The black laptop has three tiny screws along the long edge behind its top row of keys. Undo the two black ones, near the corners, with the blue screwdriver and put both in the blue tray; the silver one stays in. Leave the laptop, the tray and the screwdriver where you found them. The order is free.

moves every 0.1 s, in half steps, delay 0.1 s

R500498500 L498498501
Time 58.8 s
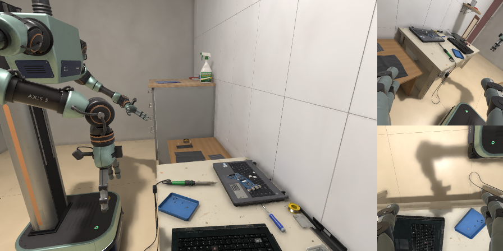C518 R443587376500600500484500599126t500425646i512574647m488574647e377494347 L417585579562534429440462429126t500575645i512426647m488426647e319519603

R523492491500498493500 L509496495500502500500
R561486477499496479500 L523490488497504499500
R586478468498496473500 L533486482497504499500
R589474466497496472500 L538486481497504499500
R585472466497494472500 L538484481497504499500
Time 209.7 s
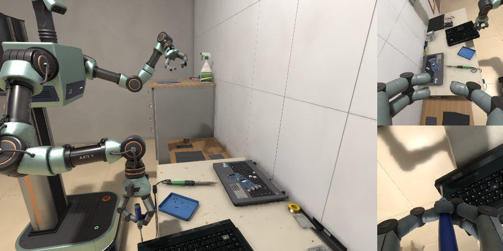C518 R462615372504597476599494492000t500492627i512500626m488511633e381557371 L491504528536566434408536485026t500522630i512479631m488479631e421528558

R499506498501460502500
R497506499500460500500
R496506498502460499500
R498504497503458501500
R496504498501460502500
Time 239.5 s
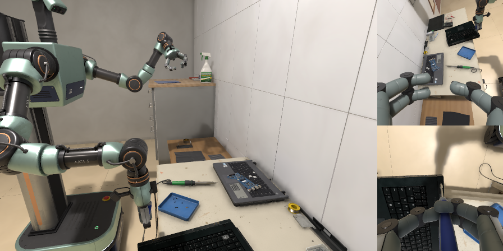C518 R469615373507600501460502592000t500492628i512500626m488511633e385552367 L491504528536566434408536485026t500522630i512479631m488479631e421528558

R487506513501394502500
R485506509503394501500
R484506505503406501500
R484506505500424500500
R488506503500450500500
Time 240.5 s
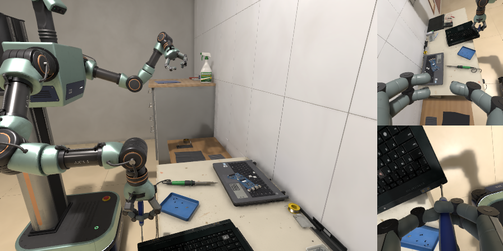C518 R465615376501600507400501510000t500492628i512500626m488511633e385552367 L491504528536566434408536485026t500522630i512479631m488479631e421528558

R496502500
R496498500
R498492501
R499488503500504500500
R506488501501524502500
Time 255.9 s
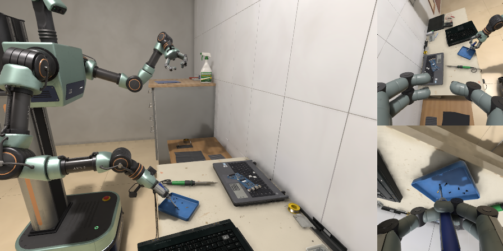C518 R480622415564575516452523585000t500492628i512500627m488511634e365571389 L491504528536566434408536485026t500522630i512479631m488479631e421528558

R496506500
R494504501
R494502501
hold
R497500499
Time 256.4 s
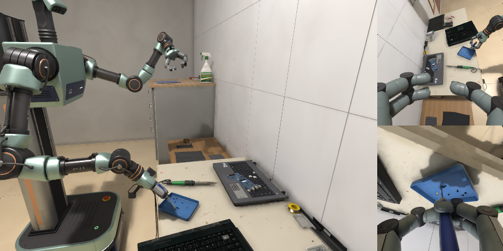C518 R479623415564575516452523585000t500492628i512500627m488511634e365571389 L491504528536566434408536485026t500522630i512479631m488479631e421528558

hold
hold
R497482499 L502516492t500497500i500503500m500503500
R498464504501500502500 L505534485t500496498i500503498m500503498
R514452527512506504500 L506542482t500497500i500503500m500503500
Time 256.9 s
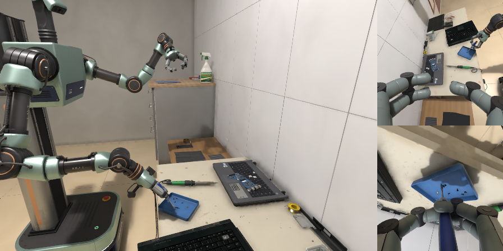C518 R479620415563576516452522585000t500492628i512500627m488511634e365570387 L492508527536566434408536485022t500520630i512481631m488481631e420530557

R528448549523510507500 L505540481t500496498i500504499m500504499
R533446562529512508500 L505540481t500500501i500501501m500501501
R533446564530510507500 L504540483t500497499i500503499m500503499
R532440567530508507500 L501540483t500501501i500499501m500499501
R529438569529508508500 L501540483i500499500
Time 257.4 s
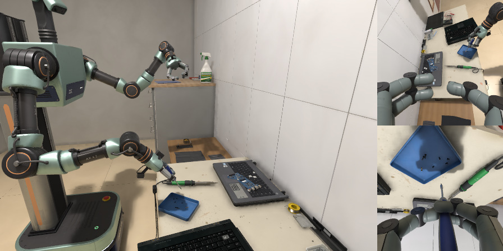C518 R488606431561574529460497591000t500492628i512500627m488511634e376573395 L493520522536566434408536485016t500517629i512484630m488484630e417538552

R526438569527506509500 L501540483
R525436571529504508500 L498540482m500499500
R522436571527502509500 L498538482
R519434573527500509500 L497538483
R517430574527498509500 L497538483
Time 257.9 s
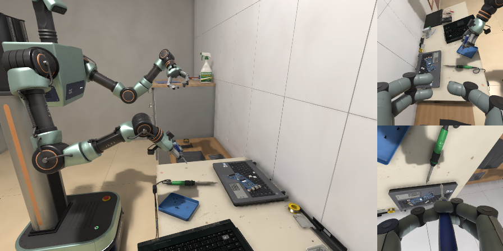C518 R494591448557570544464473589000t500492628i512500627m488511634e386575405 L494530517536566434408536485019t500519629i512482630m488482631e414544548

R514430572527498509500 L497540483
R510430569525496510500 L496538482
R506428571525494510500 L494536483
R502428572524492509500 L494536483
R501428570522490510500 L492538484
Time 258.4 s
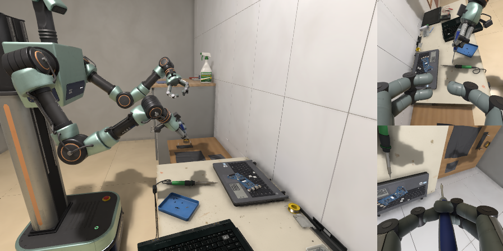C518 R498572468549562562465449579000t500492628i512500627m488511634e398573418 L493541512536566434408536485019t500519629i512482630m488482631e410550543

R495426569521490511500 L492536484
R490422567520488509500 L492534484
R483426564519488507500 L494520490
R482430558517488508500
R488452538510492505500
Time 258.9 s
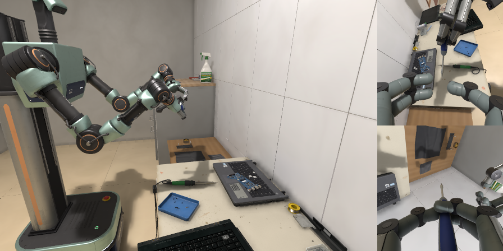C518 R496553487537553577463433564000t500492628i512500627m488511634e408568430 L492549509536566434408536485019t500519629i512482630m488482631e405555538

R495480515504496502500
hold
hold
hold
hold
R499500498
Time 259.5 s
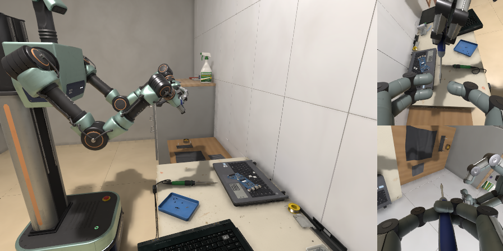C518 R495549490534551579462430561000t500492628i512500627m488511634e411565434 L492549509536566434408536485019t500519629i512482630m488482631e405555538

hold
hold
hold
L504510488500498500500t500499500i500501500m500501500
L510520478503498501500t500496498i500503499m500503499
L513524471503498501500t500498500i500501500m500501500
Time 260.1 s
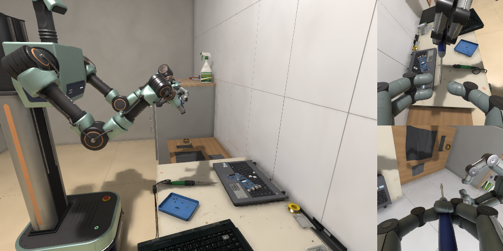C518 R495549490534551579462431561000t500492628i512500627m488511634e411565433 L493551507537567435408536485017t500518629i512483630m488483631e405555536

R497498499 L513522471503498501500t500496498i500503499m500503499
L511524472503498501500t500501501i500500501m500500501
L510522475503498501500
L507514484501498502500m500499500
L501504494
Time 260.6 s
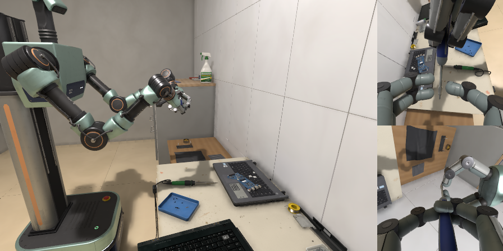C518 R495549490534551579462430561000t500492628i512500627m488511634e411566433 L496557500537568437408535484015t500517629i512484631m488484631e404554530

hold
hold
Lt500496500i500505500m500504500
Lt500495500
Lt500495500i500505500m500505501
Lt500496500i500506499m500505500
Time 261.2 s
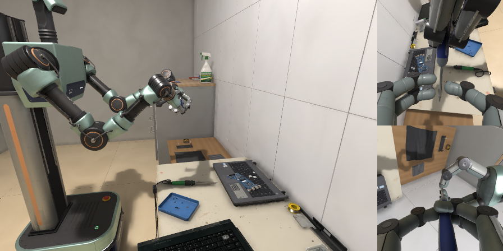C518 R495549490534551579462430561000t500492628i512500627m488511634e411566433 L496557500537568437408535484008t500513630i512488631m488487630e404554530

Lt500497500i500505500m500505500
Lt500497500i500505500m500505500
Lt500496500i500505500m500505500
Lt500498498i500502498m500502498
Lt500497496i500503497m500503497
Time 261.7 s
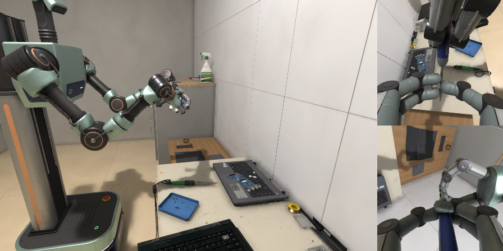C518 R495549490534551579462431561000t500492628i512500627m488511634e411566433 L496557500537568437408535484000t500510630i512493631m488492631e404554530

Lt500498497i500502498m500502498
Lt500496498i500503499m500503499
Lt500497499
hold
hold
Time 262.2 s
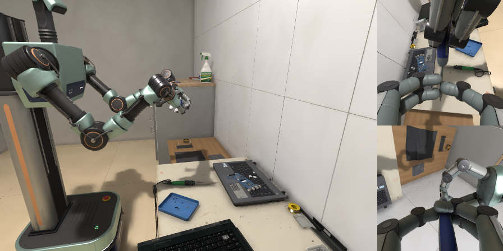C518 R495549490534551579462431561000t500492628i512500627m488511634e411566433 L496557500537568437408535484000t500510629i512494630m488492631e404554530

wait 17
Lt500499499i500502499m500502499
Lt500501500i500501500m500501500
Lt500502500i500498500m500498500
Lt500503500i500497500m500497500
Lt500504500i500495500m500495500
Li500494500m500495500
Li500495500
Lt500501500
hold
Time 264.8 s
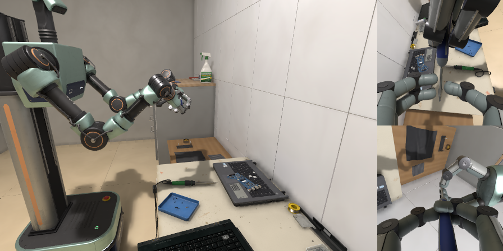C518 R495549490534551579462430561000t500492628i512500627m488511634e411565433 L496557500537568437408535484010t500514629i512487630m488487631e404554530

hold
hold
L499500498
L501500497
L499500498
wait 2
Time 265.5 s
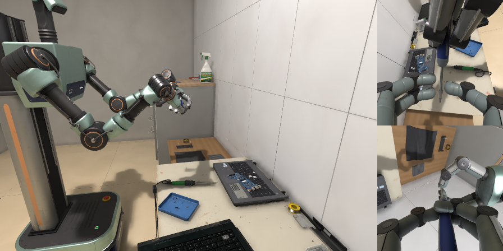C518 R495549490534551579462430561000t500492628i512500627m488511634e411566433 L496558500537568437408535484011t500515629i512486630m488486631e404554529

Lt500495500i500505500m500505500
hold
Lt500495500i500505500m500505500
Lt500496500i500505500m500505500
Lt500502500i500505500m500501500
Lt500499498i500502499m500503498
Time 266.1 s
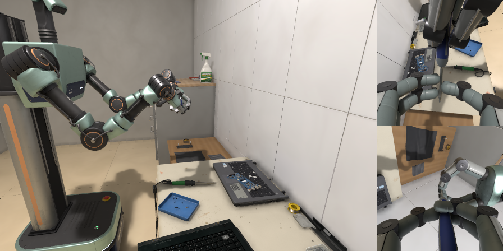C518 R495549490534551579462431561000t500492628i512500627m488511634e411566433 L496558500537568437408535484001t500510630i512492631m488491632e404554529

Lt500492494i500506496m500508495
Lt500485489i500510492m500512492
Lt500485489i500511492m500512492
Lt500486491i500512492m500513492
Lt500489493i500509495m500511494
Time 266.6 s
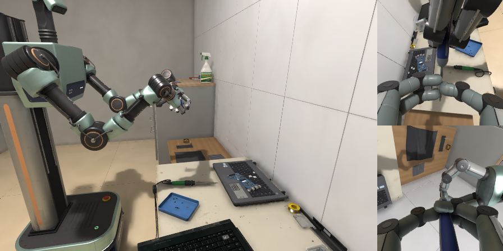C518 R495549490534551579462431561000t500492628i512500627m488511634e411566433 L496558500537568437408535484000t500507627i512494629m488493630e404554529

Lt500491495i500507496m500509495
Lt500493497i500506498m500507497
Lt500496498i500504498m500505497
Lt500498500i500502500m500503499
Lt500500501i500501500m500502499
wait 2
Rt500512491i500495496m500483489 L498498501t500499500
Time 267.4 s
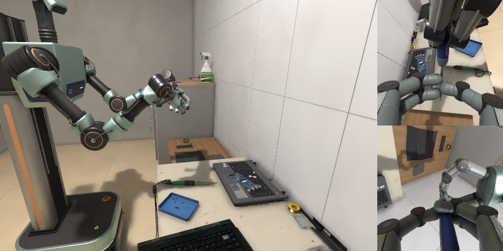C518 R495549490534551579462431561000t500492628i512500627m488511634e411566433 L496558500537568437408535484000t500508628i512494630m488493630e404554529

Rt500503496i500505500m500493493 L498496501
Rt500491501i500516503m500505496
Rt500486503m500509497
Rt500485504i500518505m500508497
Rt500492501i500520505m500505497 Lt500499499
Ri500520505m500501496 Lt500498498m500503498
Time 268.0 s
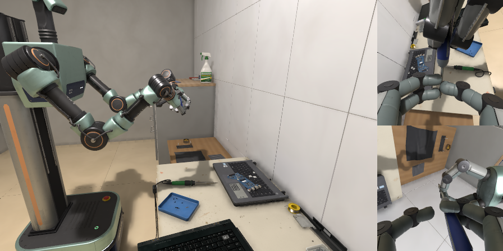C518 R495549490534551579462431561020t500479630i512510627m488523633e411566433 L496557500537568437408535484000t500509629i512494630m488492631e405554530

Rt500500499i500520506m500497496 Lt500497498
Ri500519507m500495496
Ri500519507m500493496 L497502499
Ri500520507m500491495 Lt500495497i500502499m500504497
Ri500521508m500490495
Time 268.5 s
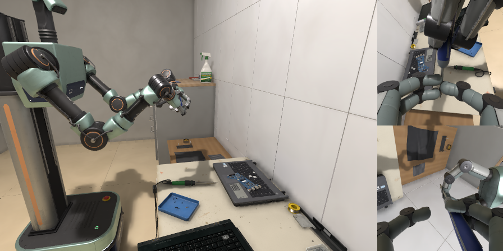C518 R495550490534552579462431562025t500478629i512515627m488527632e411566433 L496557500537568437408535484000t500509629i512494629m488493630e405554530

Ri500522508m500489494 Lt500494497i500503499m500506497
R498496501i500523509m500488494
R499498498i500525509m500487493
R501502494i500526509m500486492 Lt500493496i500504499m500507496
R503504493i500527510m500485492
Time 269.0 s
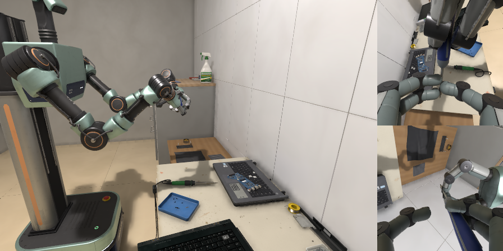C518 R495550489534552579462431562025t500478629i512516627m488526632e411566433 L496557500537568437408535484000t500509629i512494629m488492630e405554530

R503504493i500527509m500483491 Lt500492495i500505498m500509495
R503504493i500528510m500482491
R501504494i500528509m500481489 Lt500491494i500506497m500510495
R501502497i500529510m500479489
Ri500529509m500478488 Lt500490493i500507496m500510494
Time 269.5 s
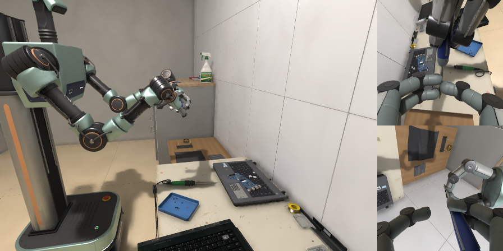C518 R496551488533551579462431561027t500478629i512517629m488527633e411566431 L496557500537568437408535484000t500508629i512494630m488492630e405554530

Ri500530509m500477487 Lt500489492i500509495m500511494
Rm500476486
R500500500m500475485 L496500498
R500504500i500531509m500475484 L496506498t500488491i500510494m500512494
R500514500m500474483e500516500 L496514498t500490493i500508495m500510495e500516500
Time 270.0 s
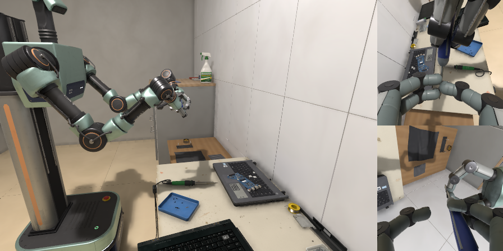C518 R496551488533551579462431561026t500478629i512518629m488526633e411566431 L497557500537568437408535484000t500508629i512494630m488493630e405554530

R501522502m500474483e501528502 L496524498t500493495i500506497m500508497e500528500
R503530501m500473482e501536502 L497532499t500495497i500504498m500506498e500536500
R503538501m500473481e498540501 L497538499t500497498i500502499m500504499e500540500
R500546500i500532509e496544500 L494546499e497544499
R500552500m500473481e493548500 L494554499e494548499
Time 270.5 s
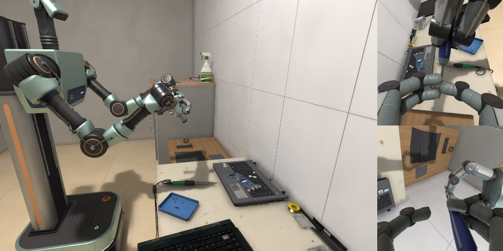C518 R496559488533551579462431561025t500478629i512517629m488524633e411573431 L497565500537569437408535484000t500508630i512494631m488492631e405561530

R503548501m500475481e496546500 L494550499e496546500
R504540500e498542501 L494544499e497544499
R503536501e498540501 L494540499e497542499
R503534501e498540501 L492538498e500542500
R503536501i500532509e498542501 L492542498e498544501
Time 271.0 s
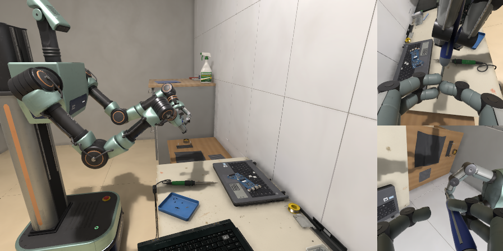C518 R495572488532552579462430561024t500479629i512518629m488521631e410585430 L497577500537568437408535484000t500508630i512494631m488490632e404573530

R504534500e500540500 L494540499e500542500
R504538500i500532508e498542501 L494542499e498542501
R504536500e498542501 L494540499e500542500
R504538500e498544501 L494544499e497544499
R504540500i500533508e498544501 L494544499e497544499
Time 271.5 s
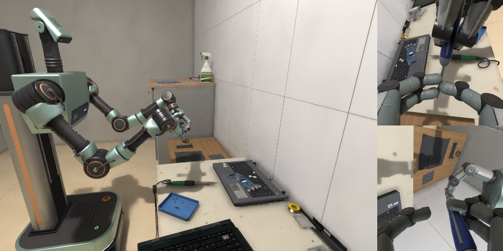C518 R495583488532552579462430561024t500479629i512518629m488521631e411596430 L497588500537568437408535484000t500508630i512494631m488490632e404584530

R503538501e498542501 L493542500e497544499
R503538501e498542501 L493542500e497544499
R503536501e498542501 L494540499e500542500
R504536500e498542501 L494540499e500542500
R504536500e498542501 L494540499e497544499
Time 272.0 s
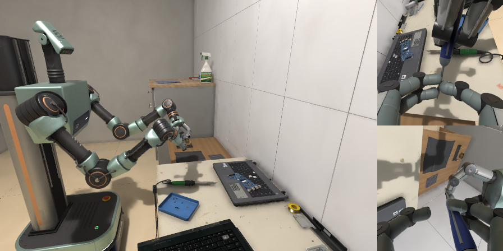C518 R495594488532552579462430561024t500479629i512518629m488521631e411607431 L497600500537569437408535484000t500508630i512494631m488490632e404596530

R504538500e497542499 L494544499e497544499
R504538500e498542501 L494542499e497544499
R504538500e498544501 L494542499e497544499
R503538501e498544501 L494542499e497544499
R503538501i500534508e498542501 L494542499e497544499
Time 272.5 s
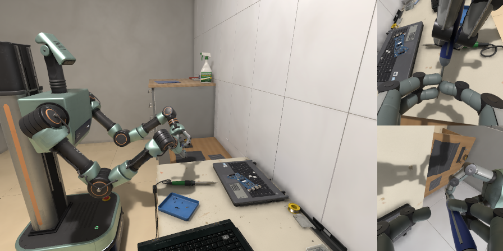C518 R495606488532552579462430561024t500479629i512518629m488521631e411618430 L497611500537568437408535484000t500508630i512494631m488490632e404607530

R504536500e498542501 L492540498e497544499
R504532500e500540500 L494536499e500542500
R504524500e503538501 L494530499e502538499
R504514500e501526502 L494518499e502526499
R503504501 L494508499
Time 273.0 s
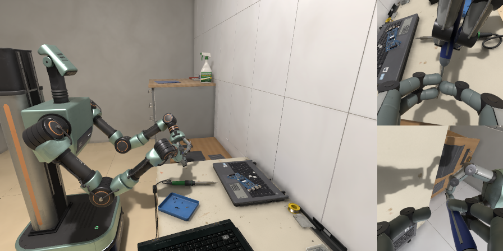C518 R495616488532552579462430561024t500479629i512518629m488521631e412630431 L497622500537568437408535484000t500508630i512494631m488490632e405619530

Rm500477482
hold
hold
L498498501500500500500
hold
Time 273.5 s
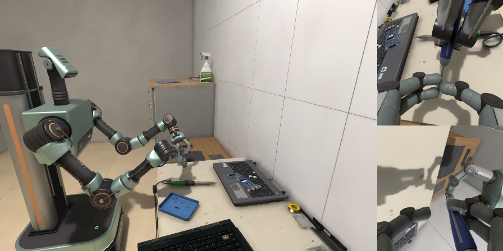C518 R495616488532552579462431561024t500479629i512518629m488521631e411630431 L497622500537569437408536484000t500508630i512494631m488490632e405619530

hold
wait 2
Rt500505500i500505505m500487495 Lt500499499i500501499m500503499
Ri500499502m500492498 Lt500499500i500499500m500501500
Rt500505500i500498502m500493499 Lt500502500i500498500m500499500
Rt500503500i500497501m500493499 Lt500504500i500497499m500498499
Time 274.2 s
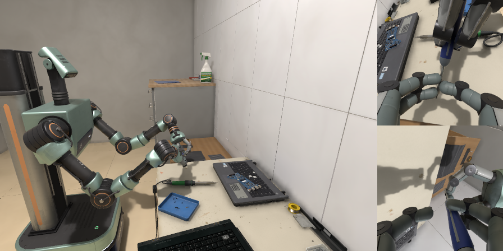C518 R496616488533551579462430561016t500483629i512515630m488518632e411630431 L497622500537569438408536484001t500508630i512492632m488488633e405618530

Rt500503500i500496501m500493499 Lt500505500i500497499m500497499
Rt500503500i500496501m500493499 Lt500508500i500492499m500494498
Rt500503500i500496500m500493498 L497498499t500511500i500488499m500490497
Rt500503500i500495500m500493498 Lm500490497
Rt500504500i500494499m500492498 Lt500506500i500494500m500492497
